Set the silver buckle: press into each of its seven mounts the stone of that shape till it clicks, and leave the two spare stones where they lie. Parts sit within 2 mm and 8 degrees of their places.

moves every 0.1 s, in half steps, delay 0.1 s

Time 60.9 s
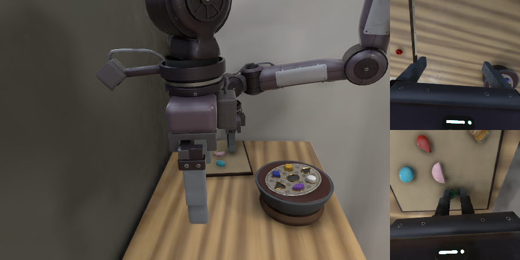C526 R525613444500600500500500600018e609544420 L499556320500600500509500600110e538460263

R514440457
R520442433501498503500
R522448416500498504500
R525456407497498505500
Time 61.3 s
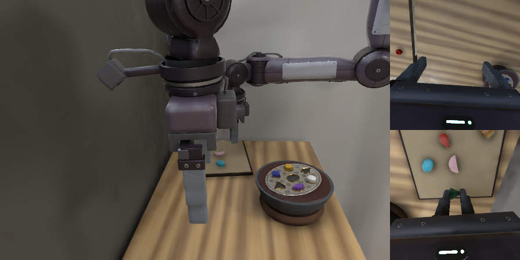C526 R528600432499600500499500600018e616544410 L499556320500600500509500600110e538460263

R526464405495498504500
R526472405e526496482
R526476405498498499500
R525478402500498496500
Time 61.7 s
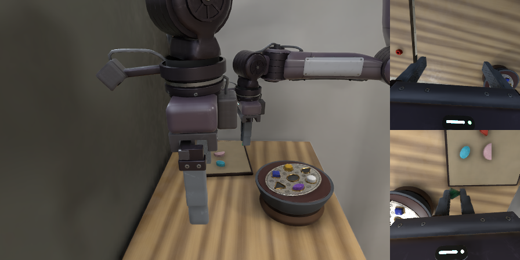C526 R532593414496600499498501600018e622543407 L499556320500600500509500600110e538460263

R526482400502498492500
R527486403503498495500
R526490405
R524496408498498499500
